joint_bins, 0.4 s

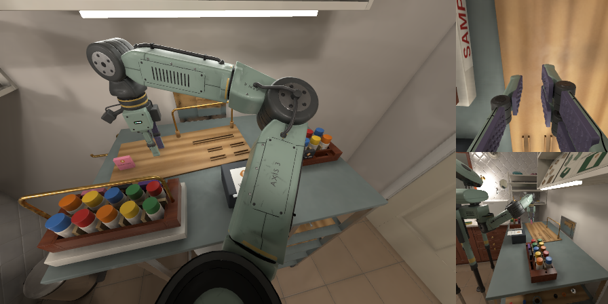R joints 36 116 -72 104 119 -99 156, 630 169 99, 1 -1 -100, 99 14 1, 22. Torso joints 619. Base. Head -8 43. Camera 239 -11 421, 72 -10 -68, -13 -99 0

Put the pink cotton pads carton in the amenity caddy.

72 132 104 90 125 130 137 47 128 128 128 128 128 128
